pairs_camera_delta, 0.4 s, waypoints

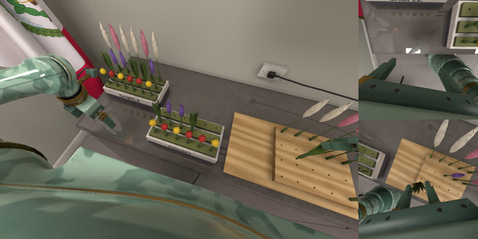R 431 67 398, -8 18 98, 96 -24 12, 34. L -284 -9 510, 3 45 89, 85 46 -27, 110. Base. Camera 639, 0 -50 -86

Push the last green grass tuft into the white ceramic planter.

R: position x=-148 y=-36 z=+26 rotation rx=-0.3 ry=-10.7 rz=-18.2 grip=-5 | L: position x=+0 y=+0 z=+0 | base forward=+0 left=+0 turn_left=+0.0
